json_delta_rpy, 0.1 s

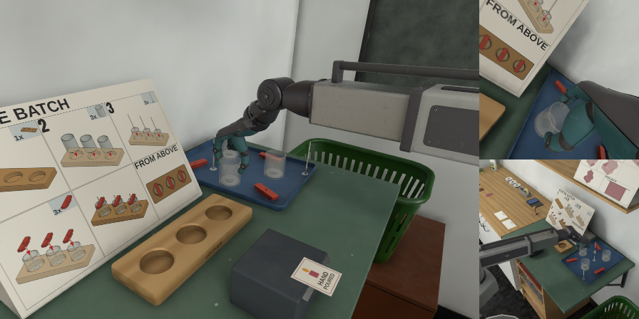R 687 -367 61, 0 -1 -100, 88 -47 0, 55, tips 15 12 122, 23 81 123, 6 83 123, -9 31 78, -18 32 70. Camera 544 349 426, 15 -89 -43, -98 -19 5

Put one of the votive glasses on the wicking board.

{"arm": {"grip": 0.53, "index": {"index_x": 0.0, "index_y": 1.0, "index_z": 0.0}, "middle": {"middle_x": 0.0, "middle_y": -1.4, "middle_z": 0.0}}}
